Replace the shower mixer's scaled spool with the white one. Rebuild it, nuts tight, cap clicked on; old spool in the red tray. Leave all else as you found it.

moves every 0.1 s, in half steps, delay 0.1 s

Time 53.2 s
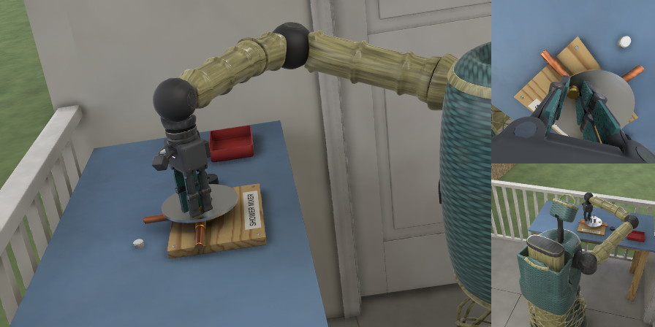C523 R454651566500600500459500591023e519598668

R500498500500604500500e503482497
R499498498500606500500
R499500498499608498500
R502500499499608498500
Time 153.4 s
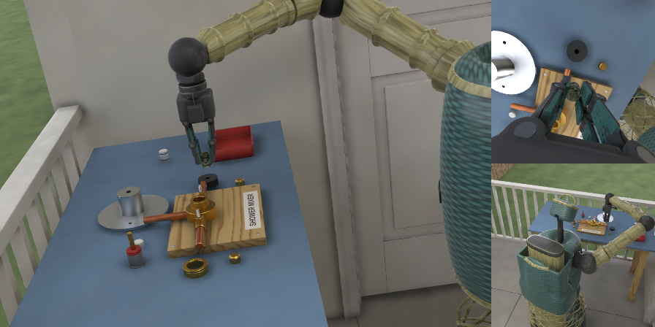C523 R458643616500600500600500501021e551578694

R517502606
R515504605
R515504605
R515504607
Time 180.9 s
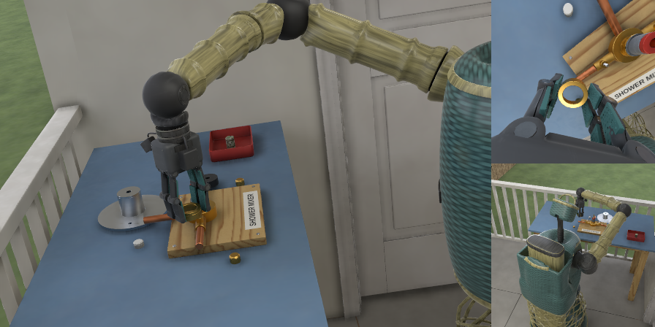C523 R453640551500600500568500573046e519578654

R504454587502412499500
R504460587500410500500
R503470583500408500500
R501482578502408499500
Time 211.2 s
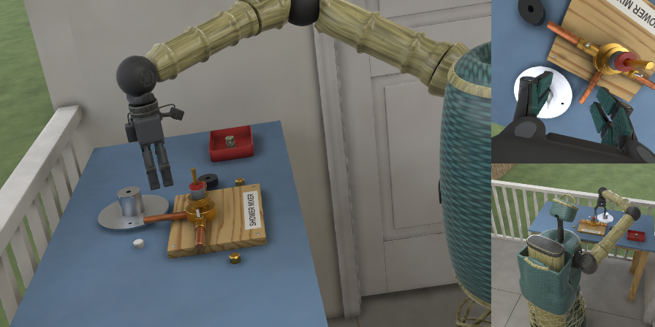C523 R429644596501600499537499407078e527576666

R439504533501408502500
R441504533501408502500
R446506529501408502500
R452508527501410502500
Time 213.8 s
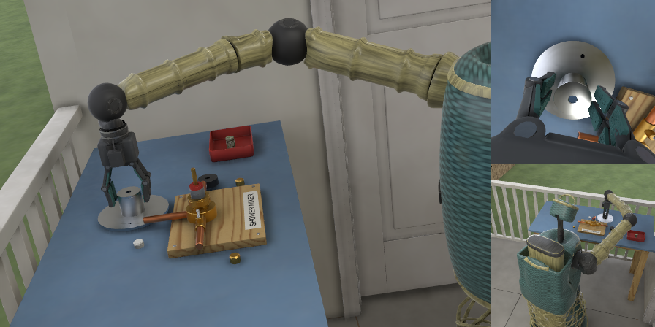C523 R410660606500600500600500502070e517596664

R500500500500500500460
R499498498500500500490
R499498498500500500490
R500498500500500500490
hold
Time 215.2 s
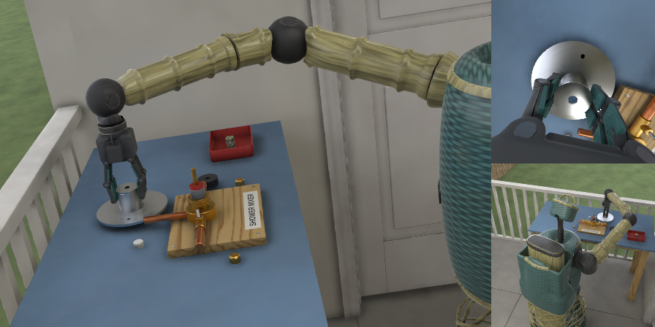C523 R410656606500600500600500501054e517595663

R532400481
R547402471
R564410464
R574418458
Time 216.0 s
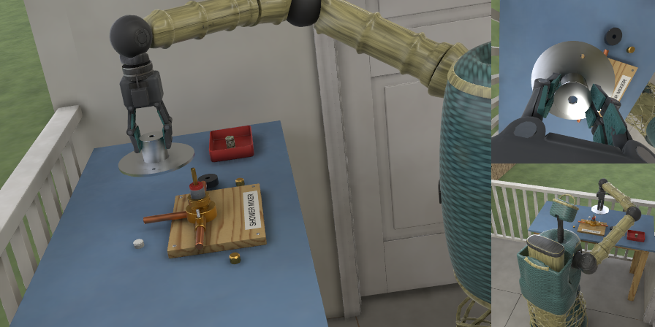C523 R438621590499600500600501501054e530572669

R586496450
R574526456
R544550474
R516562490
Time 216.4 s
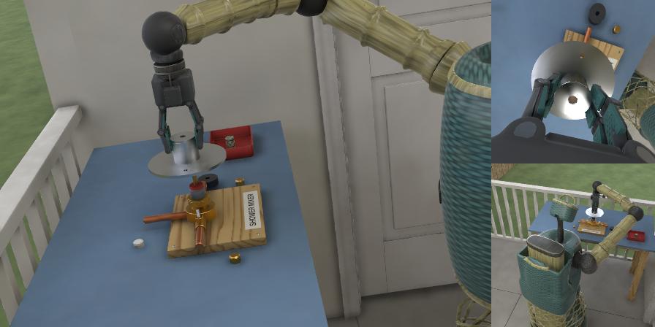C523 R453623582499600500600501502054e534570671

R500562500
R498552501
R502536499
R501524497
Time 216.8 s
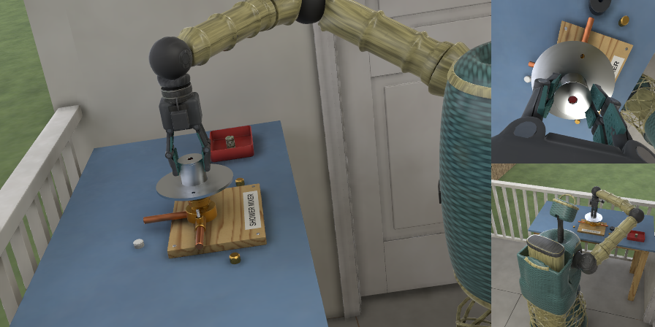C523 R453636582500600500600500501054e533574673

hold
R500502500
hold
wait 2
R502500499500502500500
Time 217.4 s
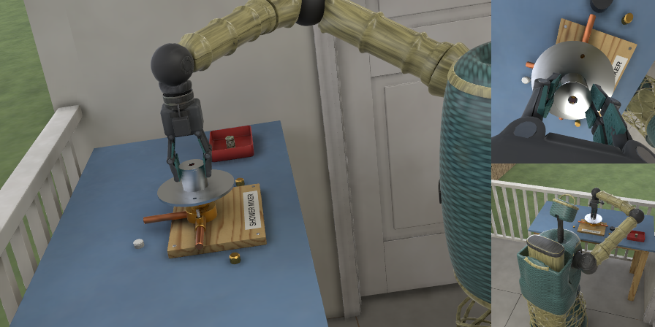C523 R453638582500600500600500501054e532576673

R503500503
R503502503500502500500
R501506502
R500510500
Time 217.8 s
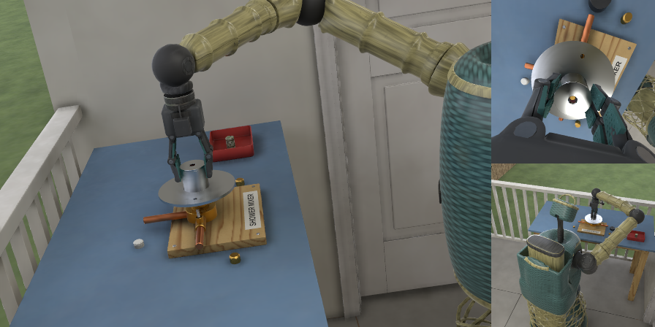C523 R454639582500600500600500500054e532576674

R500510500
R500508500
R500506500e494512502
R499508498e494512502
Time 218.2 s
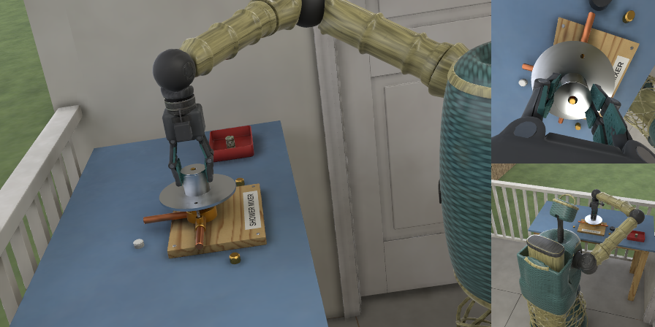C523 R454641582500600500600500500054e532578675

R500508500
R502508499
R501508497
R501508497
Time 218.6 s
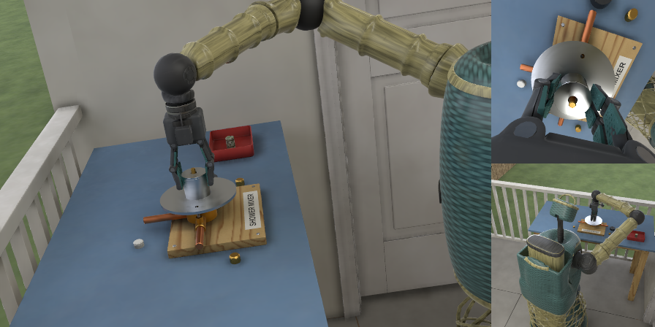C523 R454644582500600500600500500054e531579675

R500508500
R500508500
R502510499
R502510499
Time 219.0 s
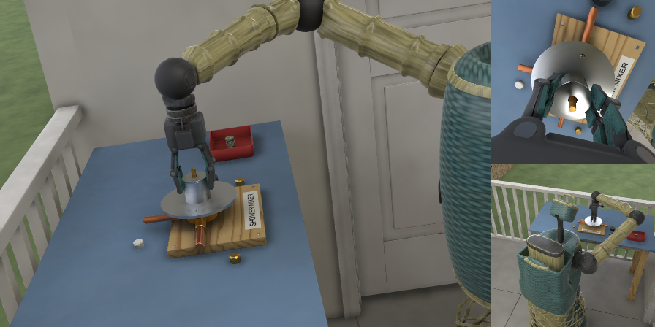C523 R454646582500600500600500500054e531580675

R500508500
R500508500
R499508498
R501508497
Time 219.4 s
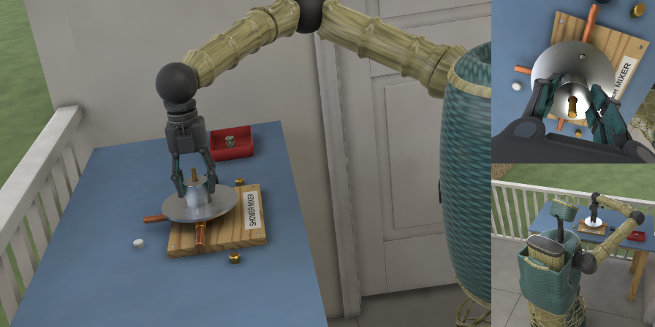C523 R454648582500600500600500500054e530581675

R502510499
R500498500
hold
hold
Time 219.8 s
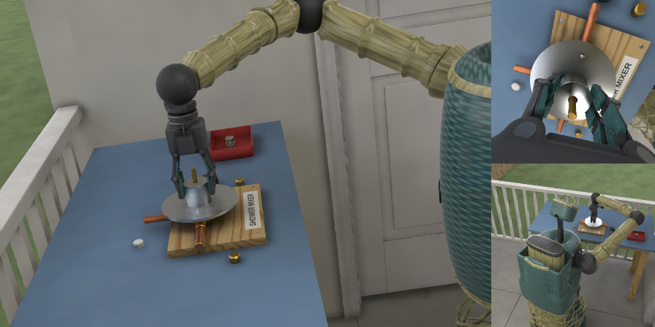C523 R454649582500600500600500500054e530581675

hold
hold
hold
R500500500500500500516
hold
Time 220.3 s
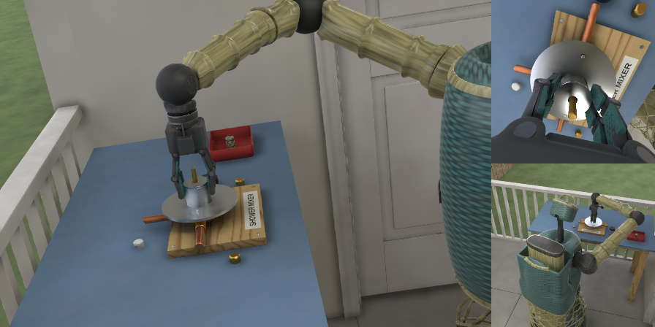C523 R454649582500600500600500500054e530581675

hold
hold
R502494499
R502468499
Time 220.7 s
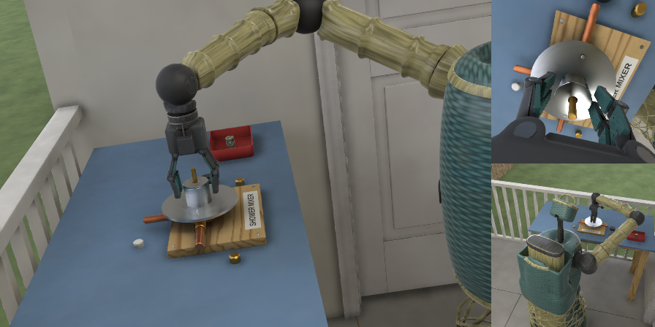C523 R454649582500600500600500500070e530581675

R504444505500500500473
R519450536
R535476573
R545504596
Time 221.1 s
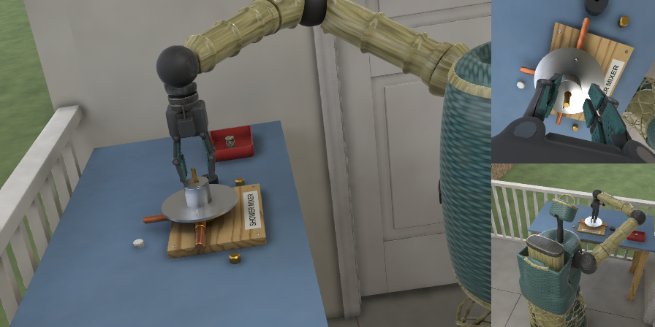C523 R456640587500600500600500500043e534577677

R547524600
R545536596
R545542595
R544550593e564540569
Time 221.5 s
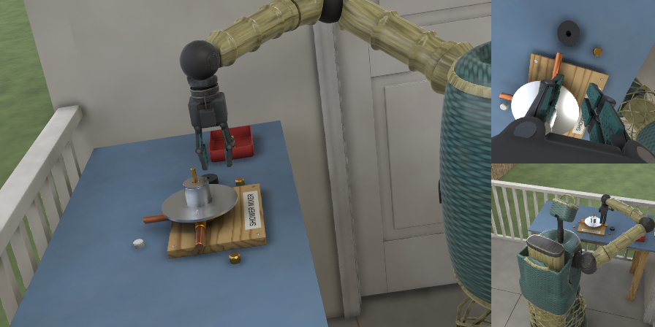C523 R467646611500600500600500500043e552582698

R542556585502498499500e559544562
R531556566
R520550542
R511536520
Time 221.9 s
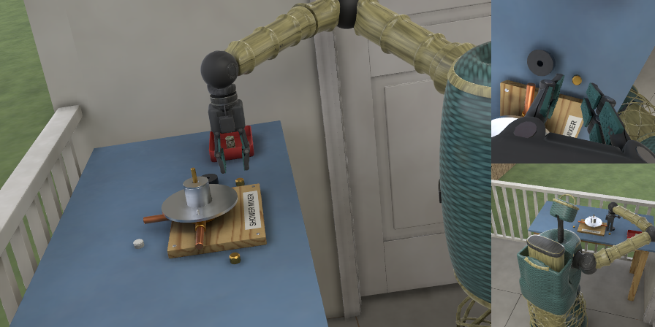C523 R474657625499600500600501501043e561589707

R502520506
hold
hold
hold
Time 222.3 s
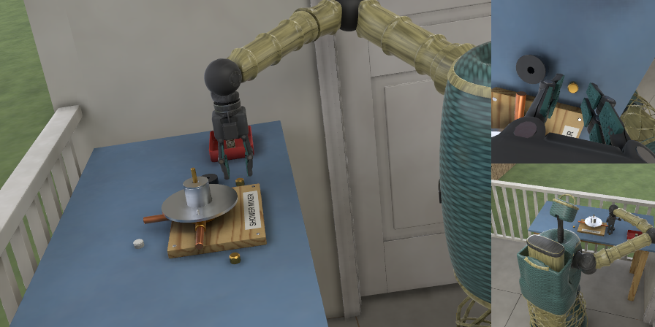C523 R475661627500600500600500501043e562591709

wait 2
R499514498500500500492
R499528498
R500530500
R500522500
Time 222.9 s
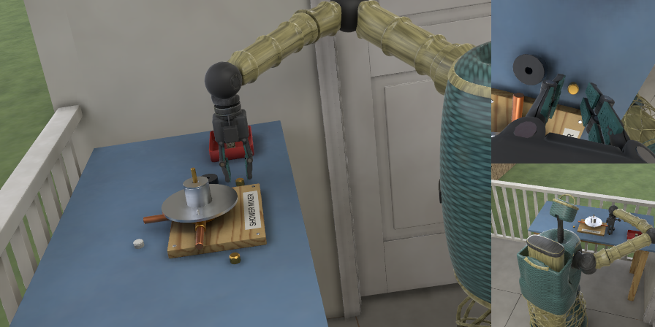C523 R475664627500600500600500501035e562593709

R502512499
hold
hold
R499498498500500500465
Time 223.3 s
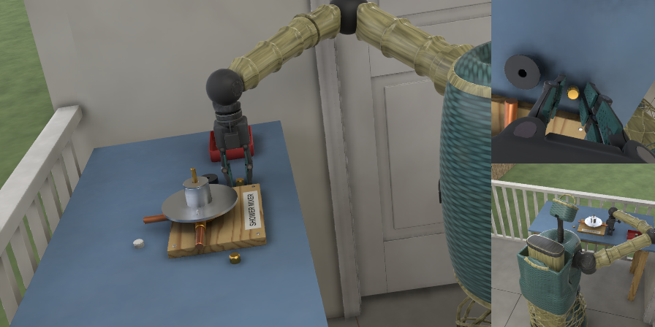C523 R475667627500600500600500501035e562594709

hold
hold
hold
hold
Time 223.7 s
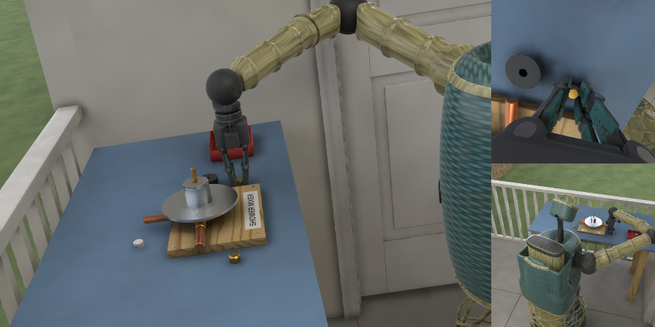C523 R475667627500600500600500501017e561594709

hold
R500486500
R499470498500496500500
R494452489500470500500
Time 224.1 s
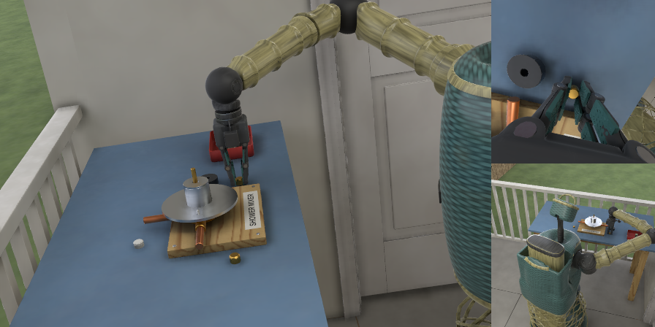C523 R475664627500600500600500502017e562592709

R487444479500442500500
R476442466500420500500e469492477
R466444455500408500500e456496469
R460448444500404500500e447494461
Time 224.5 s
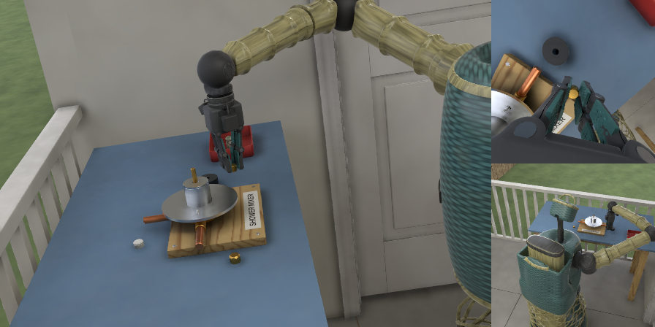C523 R470652620500600500584500554017e556590705

R459452440500404500500e443494456
R456458439500404500500e444494454
R457464441501402502500e443500452
R459470442501402502500e447506455
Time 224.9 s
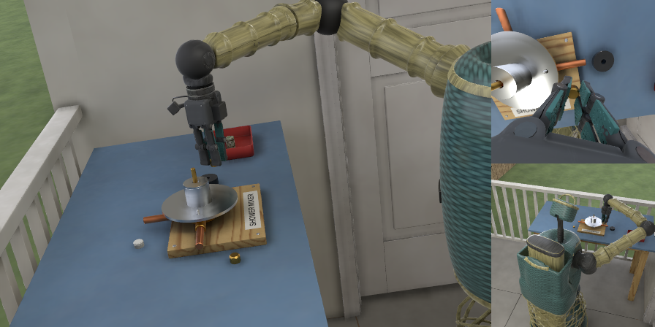C523 R462643609501600500536500593017e547589697

R463476447501404502500e452510459
R469490458500408500500
R477504470500418500500
R488526483500450500500
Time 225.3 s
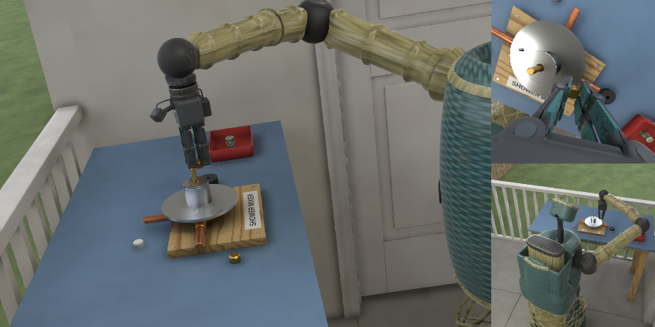C523 R454640598501600500461500592017e535592687

R498542494
R500540500
R500528500
R501514497
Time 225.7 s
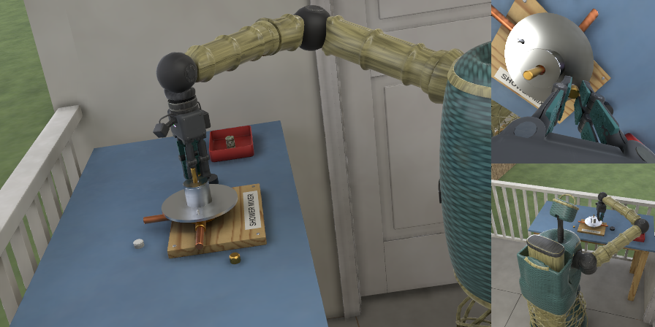C523 R453647597501600500454500589017e534595687

R502504499
hold
hold
hold
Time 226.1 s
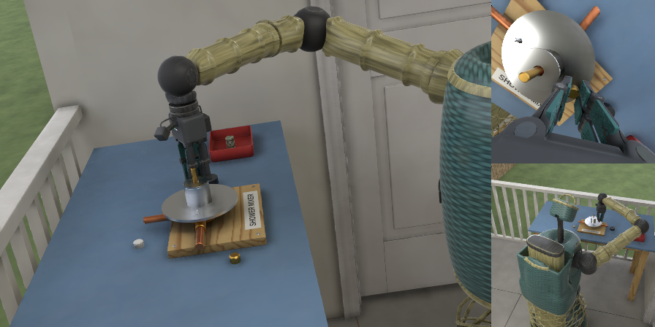C523 R453648597501600500454500589017e534596687

hold
R500500500
R501504502
R501506502
R500508500
R499508498
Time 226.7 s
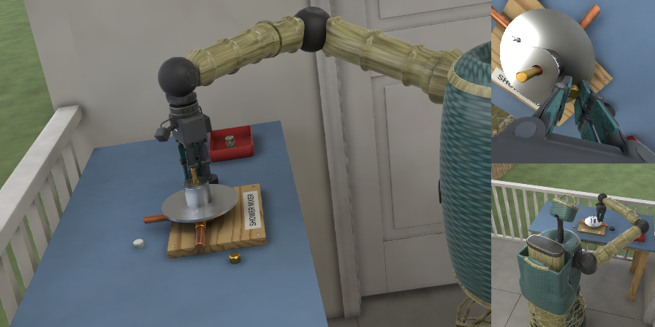C523 R453649598501600500454500589017e534597687

R500510500
R500512500
R500510500
R501510502
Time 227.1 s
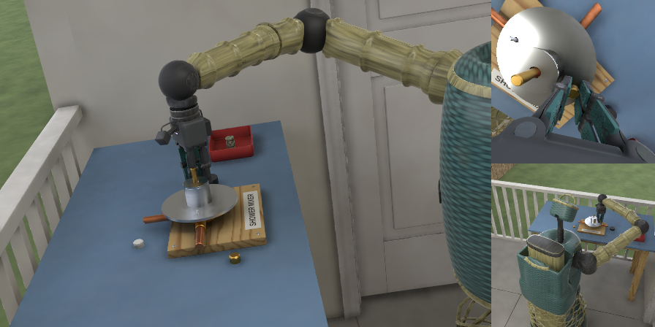C523 R453651597501600500454500589017e533597688

R500500500
hold
hold
hold
hold
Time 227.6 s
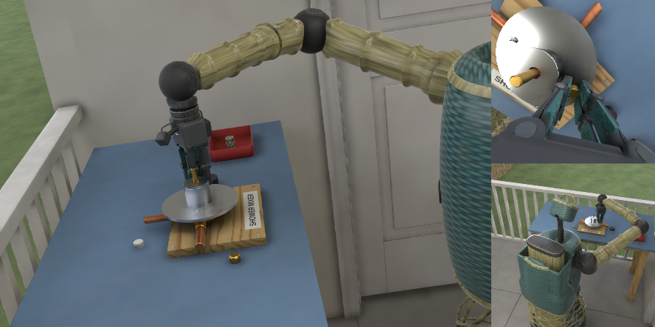C523 R453651597501600500454500589017e533597688

hold
R501500502500542500500
R501502502500584500500
R501502502500602500500
R501502502500604500500
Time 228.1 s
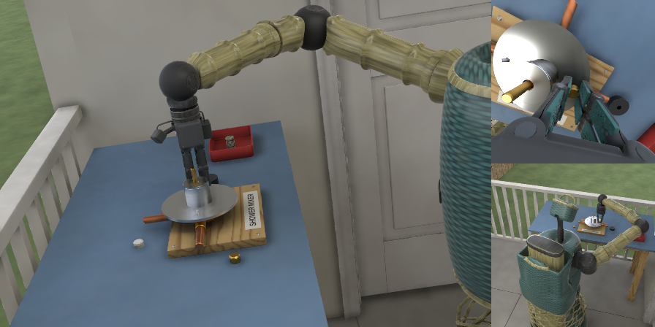C523 R453651597500600499502500600017e534594687

R501502502502604499500e505480496
R501502502502604499500
R501502502500604500500
R500502500500604500500
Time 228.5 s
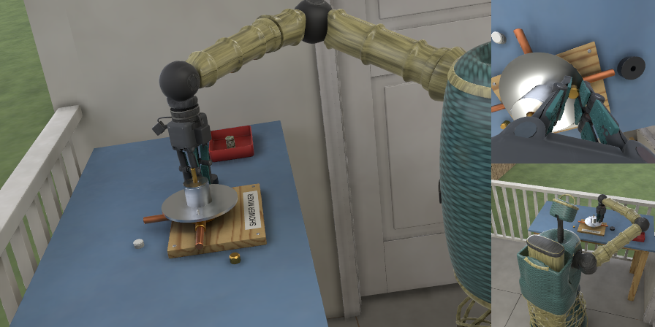C523 R453651597500600500571500571017e536589686

R500502500499604498500
R500502500499604498500
R500502500500604500500
R500502500500606500500
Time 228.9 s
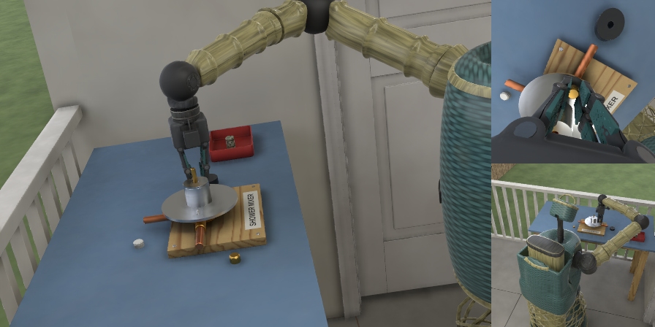C523 R453651597500600500599500511017e537584685

R500502500499608498500e505474490
R500502500499608498500
R500502500499608498500
R500502500499608498500
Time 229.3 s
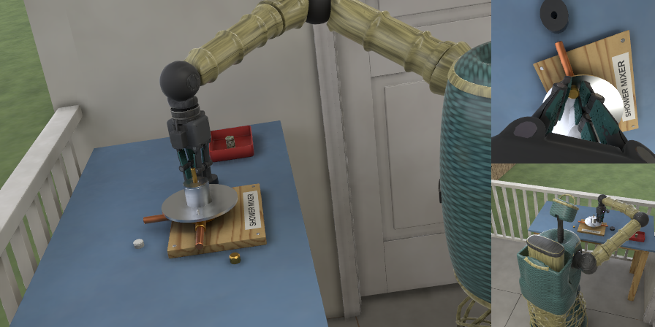C523 R453651598500600500570500429017e539576682

R500502500499608498500
R500502500499610498500
R500502500499610498500
R499502498499608498500
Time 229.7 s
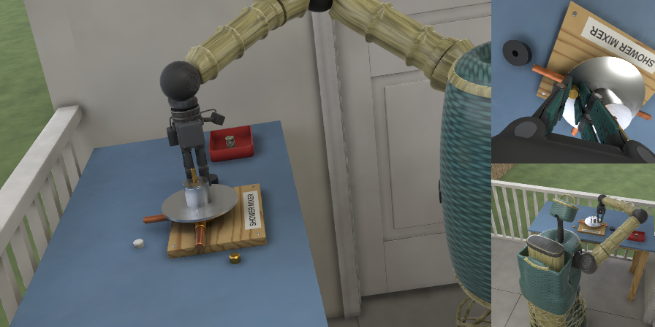C523 R454651598500600500496500400017e541567677

R499502498499608498500e507464477
R499502498500608500500
R499502498500608500500
R499502498499608498500
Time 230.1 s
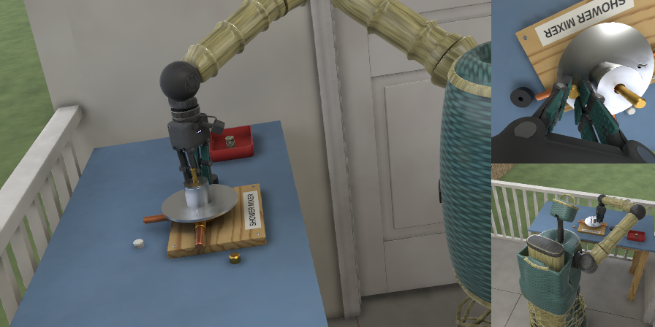C523 R454651598500600500425500434017e543558671

R499502498499608498500
R499502498500608500500
R499502498500608500500
R499502498502608499500
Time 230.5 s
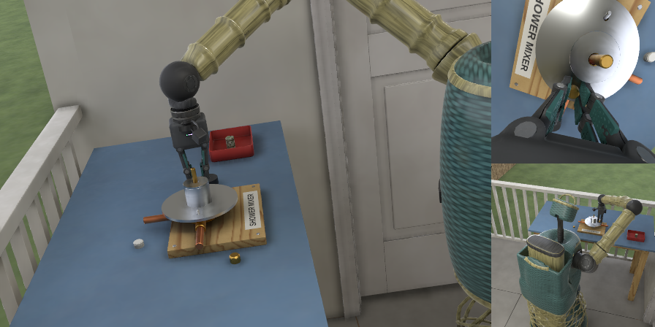C523 R453651598500600500400500498017e544551665

R499502498502584499500
R499500498500540500500
R499500498500510500500
hold
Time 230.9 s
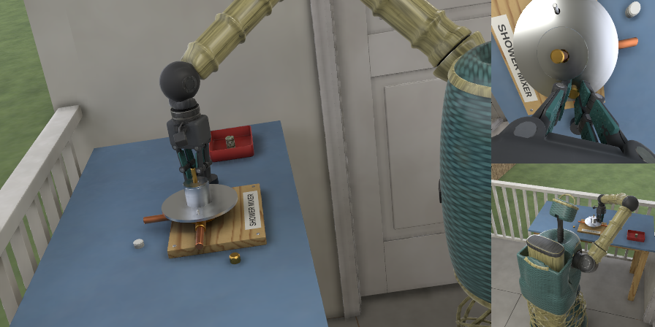C523 R453651598500600500411500545017e546543657

hold
R499502498500498500510
R499502498500500500506
hold
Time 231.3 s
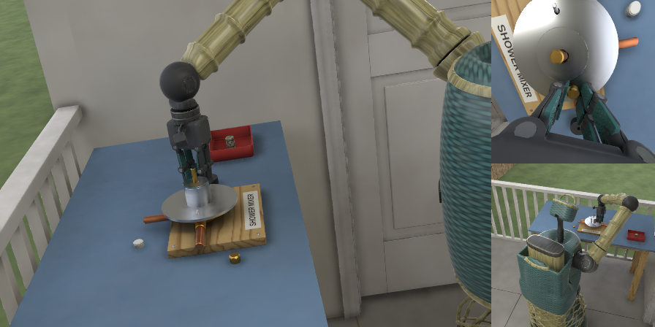C523 R453652598500600500411500545028e546543657

hold
R502498499500474500500
R500498500500430500500
R501498502500398500500
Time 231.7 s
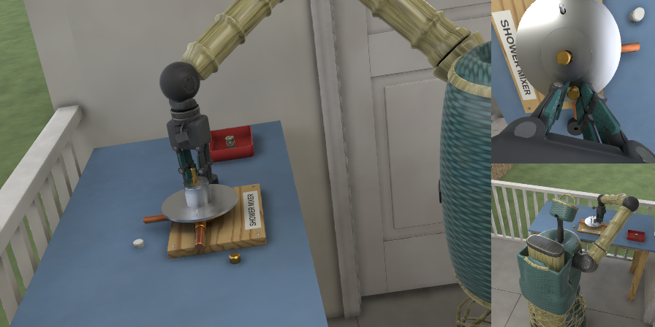C523 R453651597500600500403500523023e545546660

R499500503500388500500
R501500502500388500500
R500500500500388500500
R500500500500388500500
